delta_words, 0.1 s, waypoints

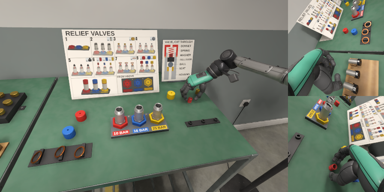R 246 404 503, 0 100 0, -100 0 6, 31, tips 15 24 124, 23 70 125, 6 70 125, -10 40 67, -21 39 59. L -503 280 200, 0 100 0, -62 0 -79, 13, tips 17 -27 107, 17 -67 108, 6 -43 74, -10 -41 66, -22 -40 59. Base. Head -22 31. Camera 432, 4 63 78, 100 -6 0

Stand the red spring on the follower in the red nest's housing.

R near 1 tipaway 0 close 5t500504500i500496500m500496500r500499499l500500501 L away 1 open 1t500501500i500500500m500500499r500500499l500500500 B500500500 E501500
